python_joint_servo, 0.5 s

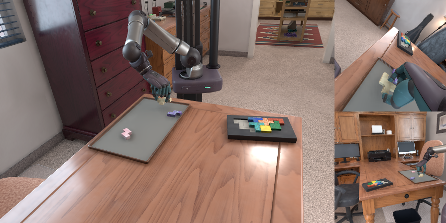R joints 86 50 80 94 -14 67 -76, 453 -160 57, -1 0 -100, 41 91 -1, 19, tips 15 22 124, 15 67 125, 7 45 63, -10 42 56, -22 41 51. Torso joints 461. Camera 1424 -113 550, -87 -2 -50, 1 100 -6
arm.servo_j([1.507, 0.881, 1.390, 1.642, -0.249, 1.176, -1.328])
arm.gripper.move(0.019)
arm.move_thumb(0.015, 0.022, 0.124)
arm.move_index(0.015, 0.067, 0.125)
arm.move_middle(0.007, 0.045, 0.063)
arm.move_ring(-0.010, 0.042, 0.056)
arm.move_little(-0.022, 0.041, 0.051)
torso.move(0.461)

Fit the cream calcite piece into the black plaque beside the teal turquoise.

arm.servo_j([1.222, 0.614, 1.249, 1.778, -0.169, 0.681, -0.746])
arm.gripper.move(0.004)
arm.move_thumb(0.016, 0.035, 0.121)
arm.move_index(0.016, 0.053, 0.121)
arm.move_middle(0.007, 0.045, 0.062)
arm.move_ring(-0.011, 0.044, 0.055)
arm.move_little(-0.021, 0.041, 0.051)
